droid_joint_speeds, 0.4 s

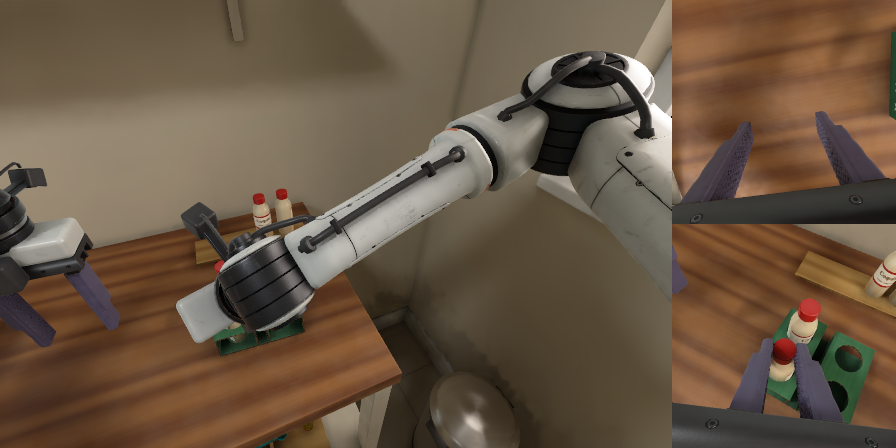R joints 103 16 -109 117 49 -66 93, 488 44 971, 63 27 -73, 39 -92 0, 25. L joints 103 45 -102 92 -81 87 -133, 501 246 968, 0 0 -100, 2 -100 0, 71. Torso joints 370. Base. Camera 152 -26 1351, 75 -24 -62, -31 -95 0

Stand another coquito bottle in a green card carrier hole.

[-0.01, 0.00, 0.00, -0.01, 0.00, 0.00, 0.00, 0.69, 0.00, 0.00, 0.00, 0.00, 0.00, 0.00, 0.00, 0.45, 0.000, 0.000, 0.000, 0.000]
